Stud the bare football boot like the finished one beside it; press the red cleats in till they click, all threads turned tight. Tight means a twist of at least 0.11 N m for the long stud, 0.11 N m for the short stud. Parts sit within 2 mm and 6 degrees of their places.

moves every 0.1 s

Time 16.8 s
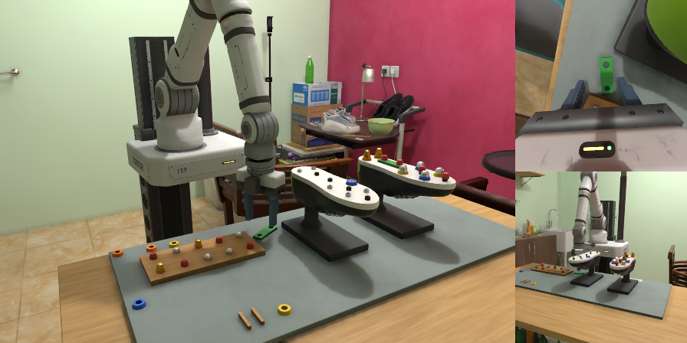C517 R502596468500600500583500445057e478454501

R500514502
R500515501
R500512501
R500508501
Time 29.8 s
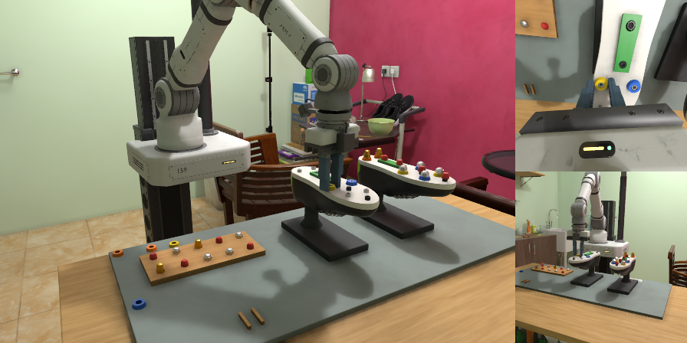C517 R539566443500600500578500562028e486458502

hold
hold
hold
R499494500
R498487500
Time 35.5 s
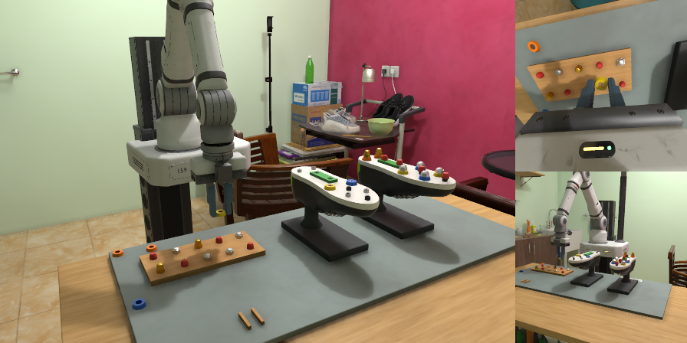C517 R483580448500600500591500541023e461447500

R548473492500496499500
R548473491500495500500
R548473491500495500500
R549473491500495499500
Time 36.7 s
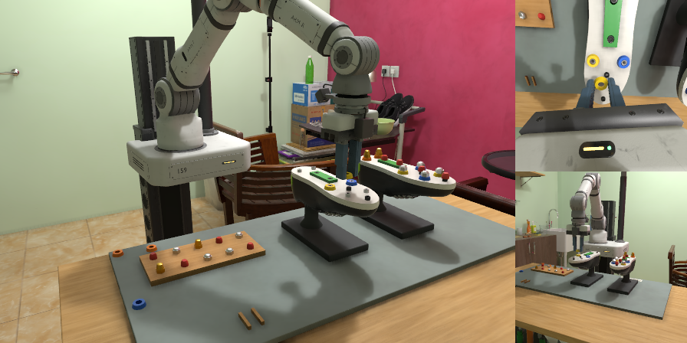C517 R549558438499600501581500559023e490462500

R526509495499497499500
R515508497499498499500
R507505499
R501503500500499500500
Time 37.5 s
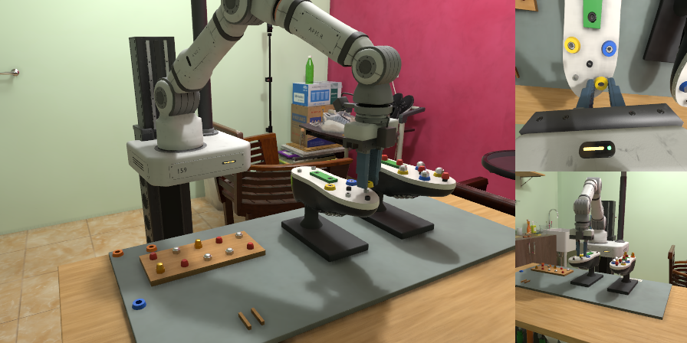C517 R557562437500600500578500562023e496469498

R500500500
R499502501
R499505501
R499505500
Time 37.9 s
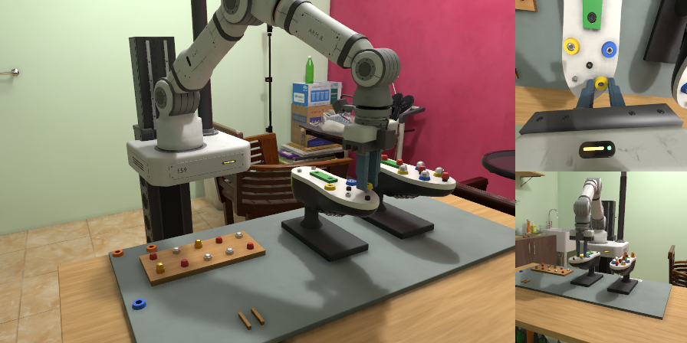C517 R557563437500600500578500562023e496469498

R500505500
R500505500
R500505500
R500503500
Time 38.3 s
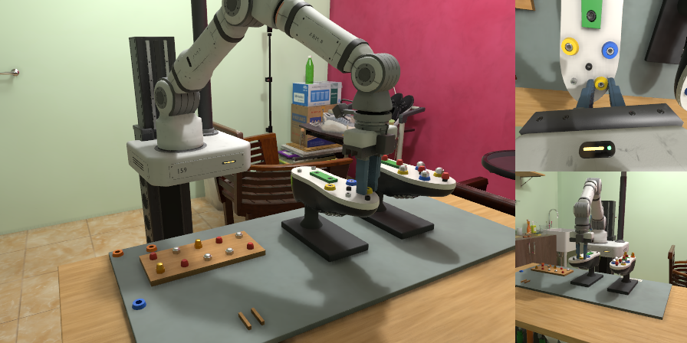C517 R557566437500600500578500562023e496470497

hold
hold
R500500500500500500510
R500500500500500500508
hold
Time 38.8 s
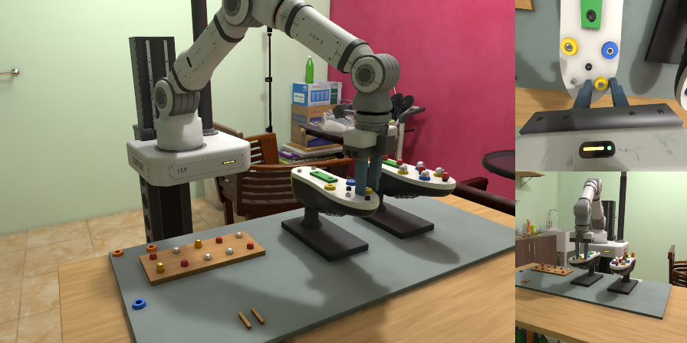C517 R557566437500600500578500562031e496470497

hold
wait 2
R499494500
R498487500
R489481497500501500500
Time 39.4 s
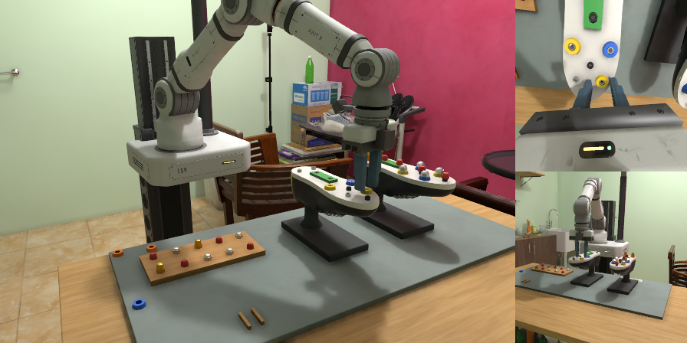C517 R556562437500600500578500562031e495469498

R478481493500502500503
R464492488500503500500
R455504485500504500500
R451512484500505500500
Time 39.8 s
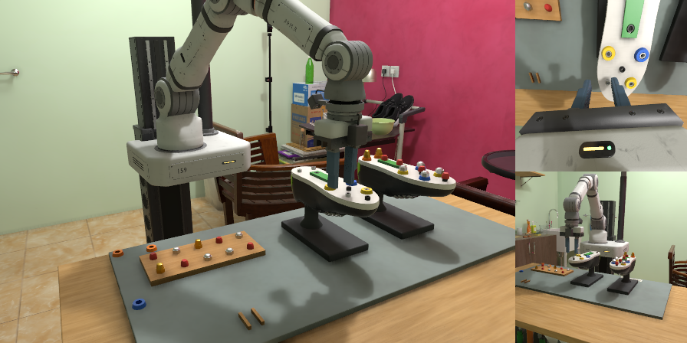C517 R540560431500600500582500558034e487463497

R451514484500505500500
R451515484500504500500
R452515483500504500500
R452516483500504500500
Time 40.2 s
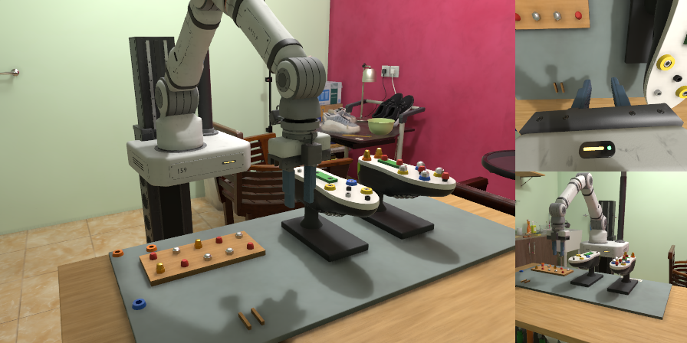C517 R518567423501600500585499552034e478461492

R451516484500504501500
R451516484500504501500
R452516484500504500500
R452515484500504500500
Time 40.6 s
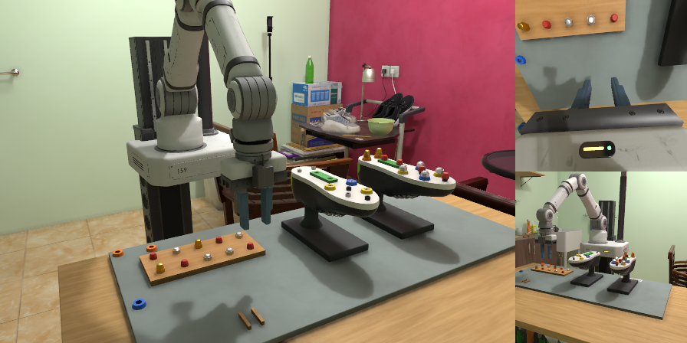C517 R497574415500600500588499547034e469462486

R452515484500504500500
R452515484500505500500
R451516484500505501500
R451515483499504501500
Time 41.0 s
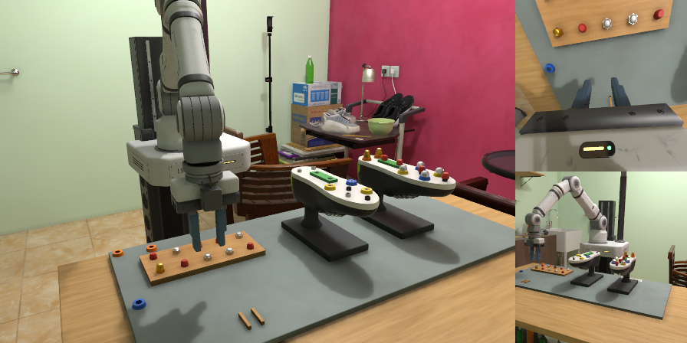C517 R476581407500600501591500541034e459465480

R452515483499504500500
R452516484500504500500
R453518485500504500500
R460519486500504501500
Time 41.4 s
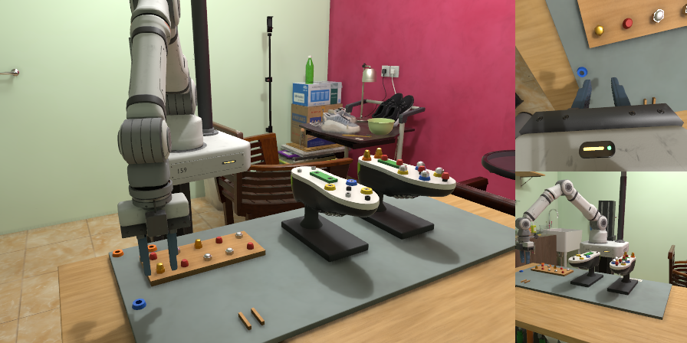C517 R456589400501600500594499535034e449471473

R468519489500504501500
R480516493499503500500
R490513497499502500500
R496508499
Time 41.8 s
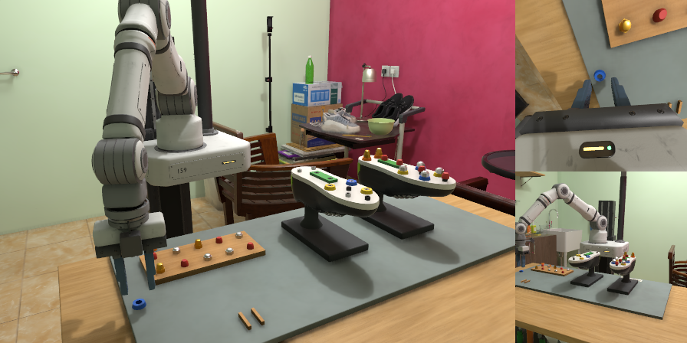C517 R448595397500600500595500531034e444477469

R499504500
R500501500500501500500
hold
hold
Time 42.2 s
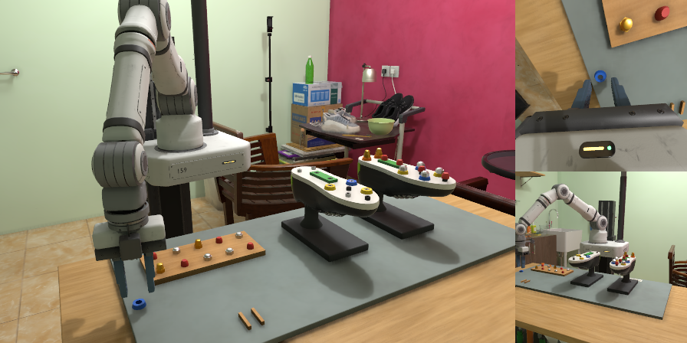C517 R448596397500600500595500531034e444478468

R499507501
R498514501
R498516501
R500512500
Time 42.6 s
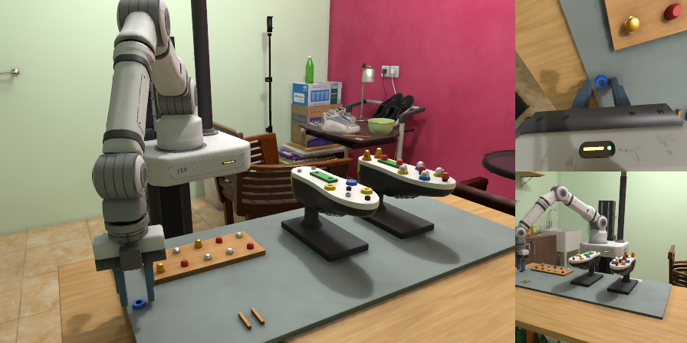C517 R447601397500600500595500531034e443480467

R500507500
R500504500
R500502500
hold
R500500500500500500466
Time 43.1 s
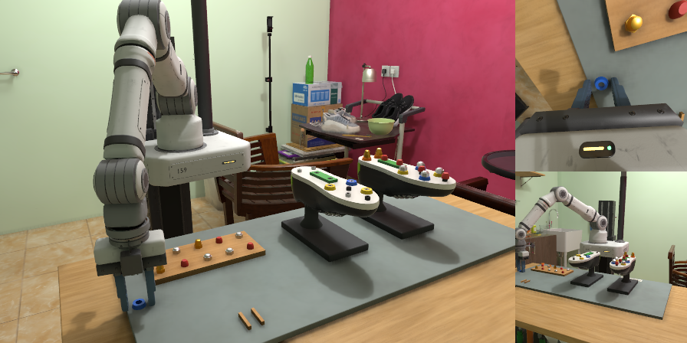C517 R448603397500600500595500531034e444482466

hold
hold
hold
hold
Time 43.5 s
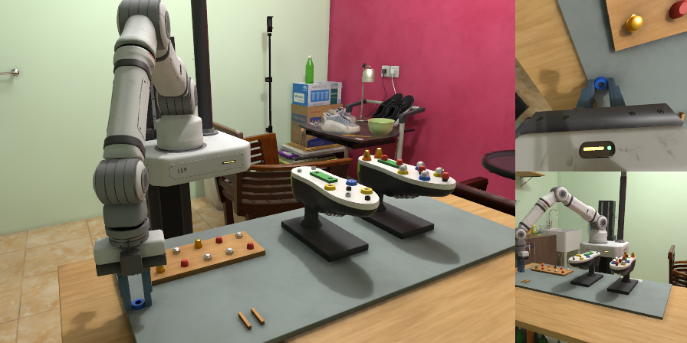C517 R447603397500600500595500531023e444482466

hold
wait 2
R501494501
R503487501
R513481505500499500500
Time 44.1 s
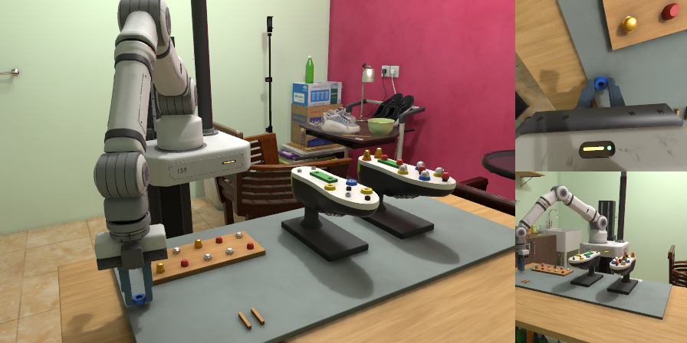C517 R449600397500600500595500531023e444480467

R525479509500497500500
R537478511500496500500
R544479514500496500500
R547480515500496500500
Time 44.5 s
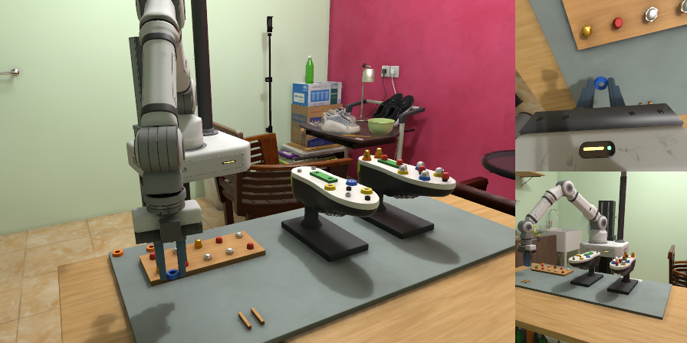C517 R465590403500600500593500536023e452472473

R547480515501495500500
R547480515501495500500
R547480515500496500500
R547480515500496499500
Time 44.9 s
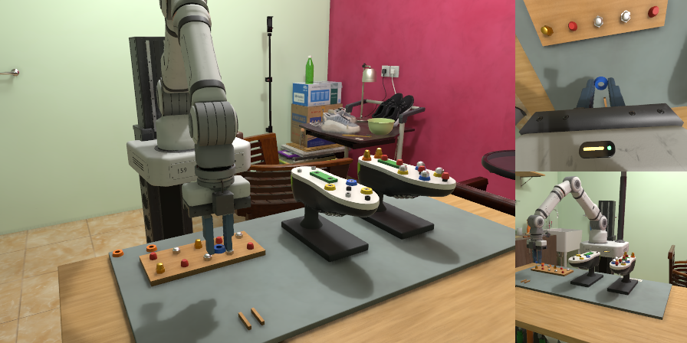C517 R486582410499600500591501542023e462466479

R547480515500495499500
R547481515500495500500
R548480515500495500500
R547480515501495500500
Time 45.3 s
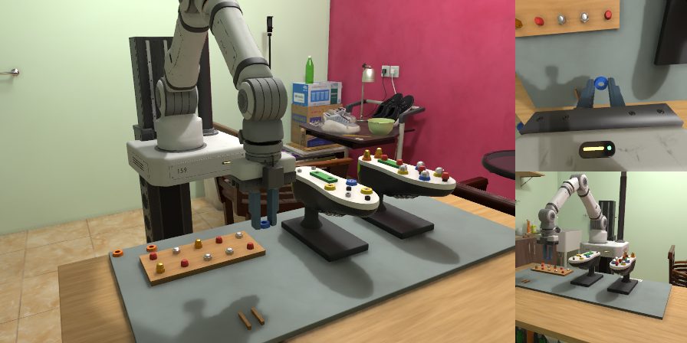C517 R507573417500600500587500549023e471463486

R547481515501496500500
R547481514500496499500
R547480515500495499500
R547480515500495500500
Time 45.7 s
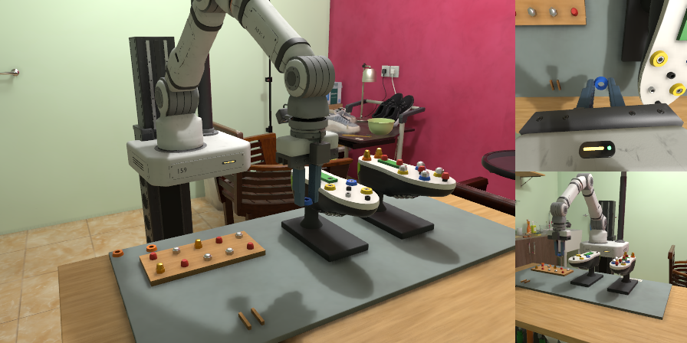C517 R527564425500600500584500555023e480462492

R547482515500495500500
R543487514500496500500
R535492512500496499500
R524500507500496499500
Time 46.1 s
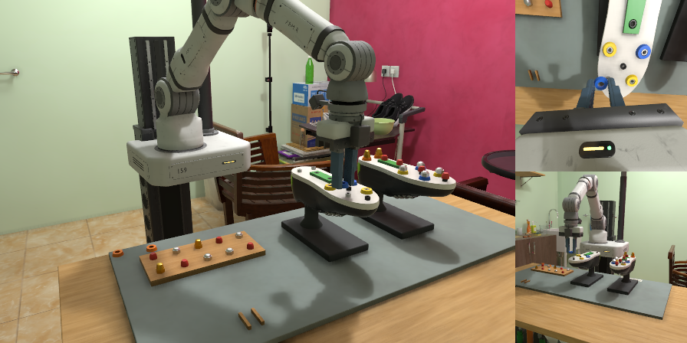C517 R544560431500600500580500560023e488464496

R513506504
R505507501500499500500
R501504500
R500501500
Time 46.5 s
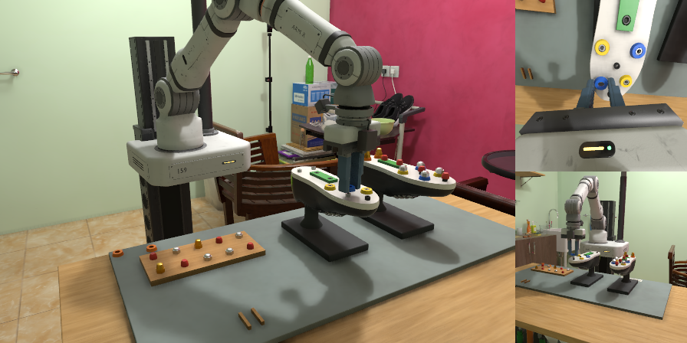C517 R546562431500600500579500562023e490466496

hold
hold
R499502501
R499505501
R499506501
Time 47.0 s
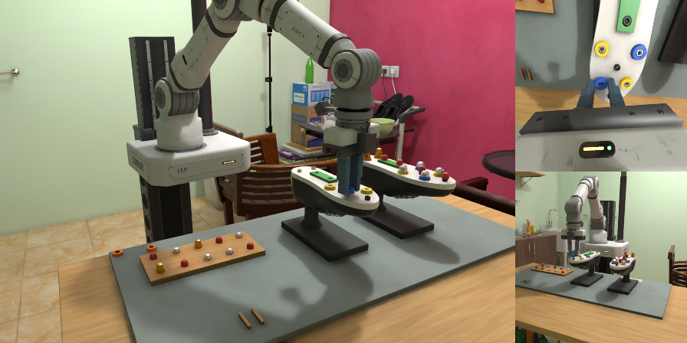C517 R546564431500600500579500562023e490466496

R499505500
R500505500
R500505500
hold
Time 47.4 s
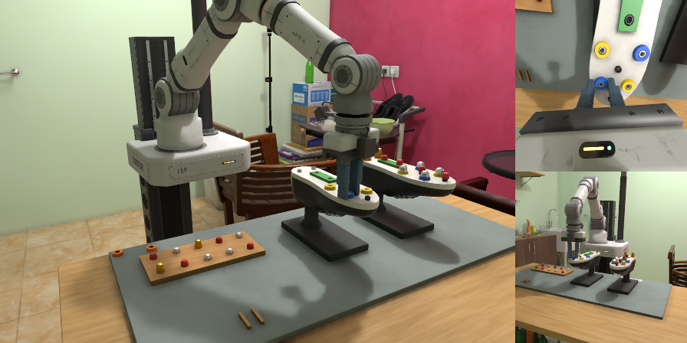C517 R546566431500600500579500562023e491467495

hold
R500501500500500500510
R500501500500500500508
hold
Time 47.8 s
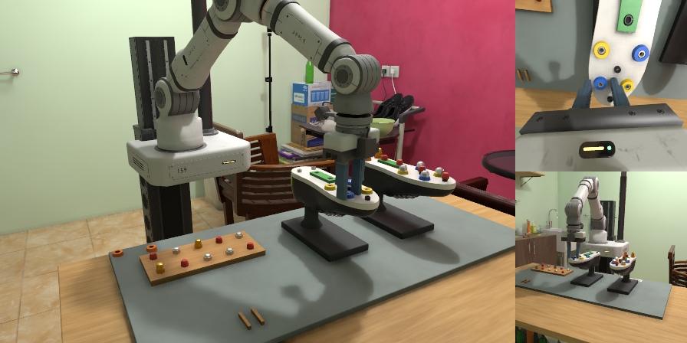C517 R546566431500600500579500562032e491467495

hold
hold
hold
R499494500
R497487501
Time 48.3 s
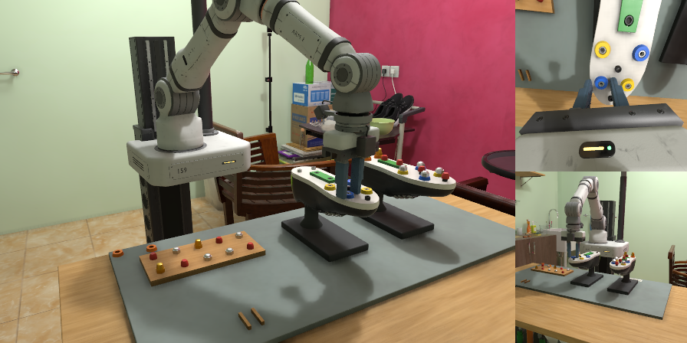C517 R546564431500600500579500562031e491467495

R488482503500501500500
R477482505500502500503
R463493507500503500500
R452507509500504500500
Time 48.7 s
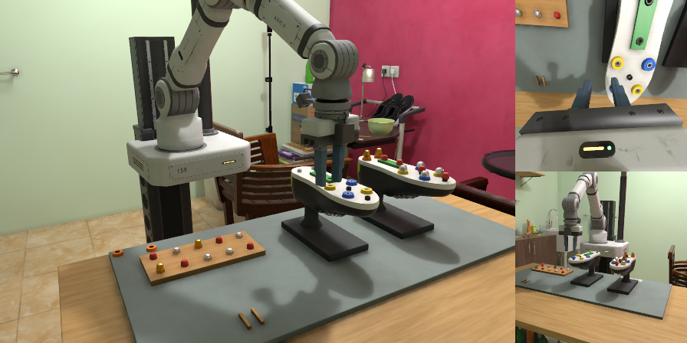C517 R534560433500600500581500559034e484459498

R448515509501505500500
R448517509500505500500
R449519510500505500500
R449519510500505501500
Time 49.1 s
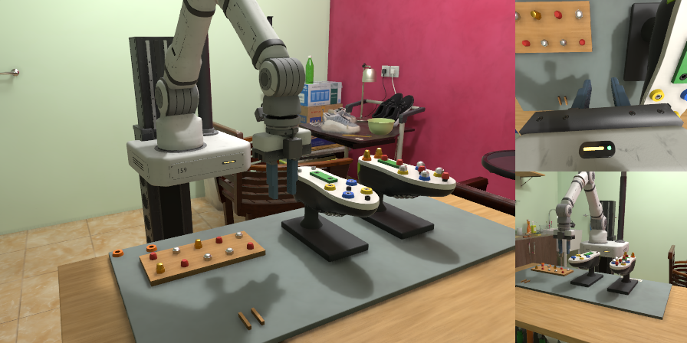C517 R511568437501600500585499552034e473452500

R449518510500505501500
R449518510500504500500
R449518510500504500500
R449519509500505501500
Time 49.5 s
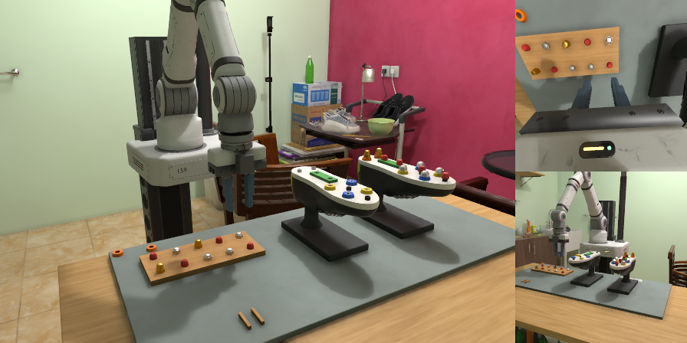C517 R488576441501600500588500547034e464449499

R449519509500505501500
R449518509500504500500
R449518510500505500500
R449519510500505501500
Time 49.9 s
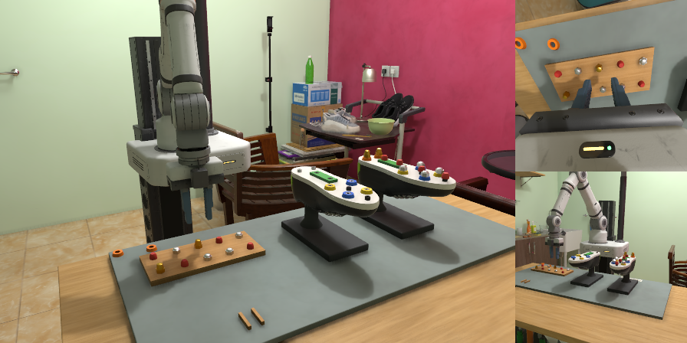C517 R466584444501600500592499540034e454448496

R450519510500504501500
R451518509500504500500
R456517508500505500500
R463516507500505501500
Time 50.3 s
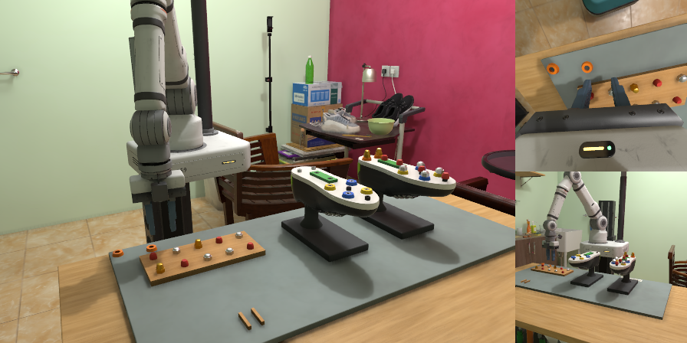C517 R445592447501600500594499534034e443451491

R475512505500504501500
R485509503
R493506502
R498503500
